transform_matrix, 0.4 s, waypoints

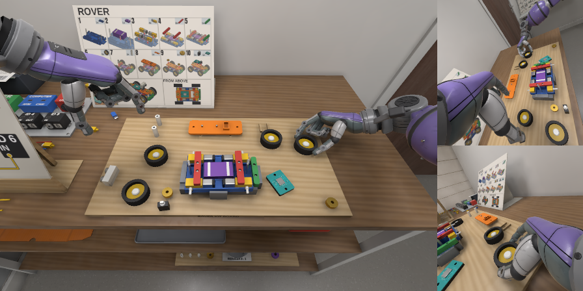R 547 -248 829, -38 66 -64, 87 50 0, 35, tips 16 13 124, 17 80 125, 6 45 63, -10 43 56. L 453 190 1006, 1 0 -100, -58 82 0, 56, tips 15 2 124, 15 -94 125, 6 -44 74, -10 -40 66. Base. Head 0 50. Camera 178 0 1256, 64 0 -77, 0 -100 0
right matrix: -0.317 0.867 -0.384 0.547 0.558 0.499 0.663 -0.248 0.766 -0.004 -0.642 0.829; gripper: 0.035; thumb: 0.016 0.013 0.124; index: 0.017 0.080 0.125; middle: 0.006 0.045 0.063; ring: -0.010 0.043 0.056
left matrix: -0.816 -0.578 0.005 0.453 -0.578 0.816 -0.002 0.190 -0.003 -0.005 -1.000 1.006; gripper: 0.056; thumb: 0.015 0.002 0.124; index: 0.015 -0.094 0.125; middle: 0.006 -0.044 0.074; ring: -0.010 -0.040 0.066
base: 0.000 0.000 0.000
head: 0.001 0.874

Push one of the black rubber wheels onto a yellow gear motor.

right matrix: -0.642 0.714 -0.280 0.508 0.587 0.692 0.420 -0.168 0.494 0.105 -0.863 0.893; gripper: 0.019; thumb: 0.020 0.049 0.115; index: 0.019 0.045 0.115
left matrix: -0.820 -0.573 0.001 0.454 -0.573 0.820 0.002 0.192 -0.002 0.002 -1.000 1.005; index: 0.015 -0.095 0.125; ring: -0.010 -0.041 0.065
